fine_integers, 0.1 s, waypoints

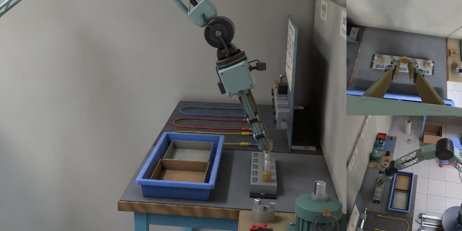R 1043 -38 118, 40 -2 -92, -4 -100 0, 28. Camera 974 -1686 609, -11 96 -25, 99 12 1
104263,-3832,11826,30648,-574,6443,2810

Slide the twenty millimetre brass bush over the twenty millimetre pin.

104260,-3831,10826,30656,-336,6496,42
